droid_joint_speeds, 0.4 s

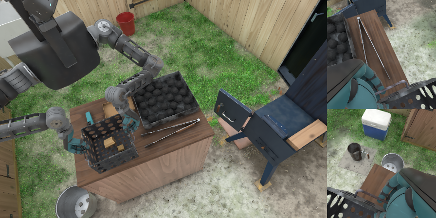R joints 112 58 -115 133 -99 81 11, 431 -194 1028, 42 44 -79, -25 -78 -57, 14, tips 15 38 122, 21 70 125, 3 64 124, -13 64 122. L joints 58 23 -57 108 53 -109 147, 498 13 1027, 7 -61 -79, -26 -78 57, 14, tips 15 -37 122, 20 -69 125, 4 -64 124, -12 -64 121. Torso joints 380. Base. Camera 974 -79 1870, -45 31 -84, 66 74 -8

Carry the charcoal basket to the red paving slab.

[0.00, 0.00, 0.00, 0.00, 0.00, 0.00, 0.00, 1.00, -0.001, -0.004, 0.002, 0.000, 0.000, 0.000, 0.000, 0.000, 0.000, 0.001, -0.004, -0.001, 0.01, 0.00, -0.01, 0.00, 0.01, 0.00, 0.00, 1.00, 0.000, 0.000, 0.000, 0.000, 0.000, 0.000, 0.000, 0.000, 0.000, 0.000, 0.000, 0.000, 0.001, 0.000, 0.002, 0.000]
